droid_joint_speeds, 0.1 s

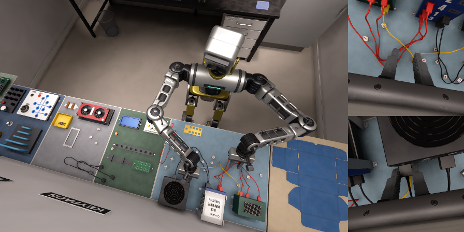R joints 95 15 -101 72 74 -69 64, 610 -55 947, 44 -1 -90, -3 -100 0, 23. L joints 98 47 -84 111 75 -87 63, 494 176 1038, 44 0 -90, -1 -100 -1, 28. Torso joints 393. Base. Camera 596 -86 1935, -33 -12 -94, -21 98 -5

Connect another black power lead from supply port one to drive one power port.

[0.00, 0.00, 0.00, 0.01, -0.01, 0.00, 0.01, 1.00, 0.00, 0.01, 0.00, 0.01, 0.00, 0.00, 0.00, 0.75, 0.001, 0.000, 0.000, 0.00]
